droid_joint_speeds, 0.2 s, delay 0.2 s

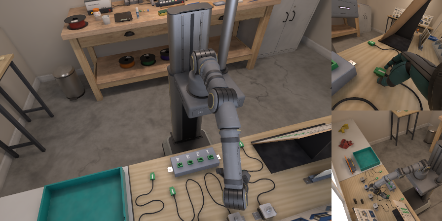R joints 6 81 -10 43 -144 -97 73, 468 0 15, -52 -7 -85, -13 99 0, 19, tips 12 17 105, 13 61 105, 5 37 62. Torso joints 585. Base. Camera 742 -302 783, -67 11 -73, 23 97 -7

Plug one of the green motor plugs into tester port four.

[0.00, 0.00, 0.00, 0.00, 0.00, 0.00, 0.00, 0.81, 0.006, 0.027, 0.002, -0.002, -0.017, 0.000, 0.000, 0.000, 0.000, 0.000, 0.000, 0.000, 0.00]
